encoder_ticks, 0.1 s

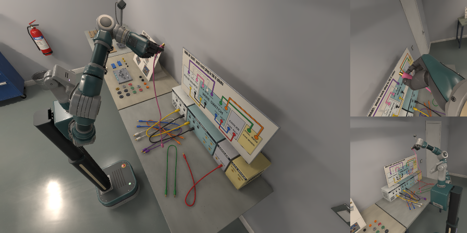R joints 161 24 -112 71 -99 100 -47, 531 -186 1632, 87 5 -50, 5 -100 -1, 6, tips 16 33 125, 16 61 126, 7 46 62, -10 44 55, -22 43 50. Torso joints 742. Base. Camera 259 -833 1979, 31 57 -76, 88 -48 1
3885,2326,769,2857,916,3188,1509,6,16,33,125,16,61,126,7,46,62,-10,44,55,-22,43,50,742,0,0,2048

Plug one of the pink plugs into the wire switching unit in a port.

3885,2330,768,2858,916,3187,1507,0,20,74,104,24,19,101,7,46,63,-10,43,55,-21,42,51,742,0,48,2048
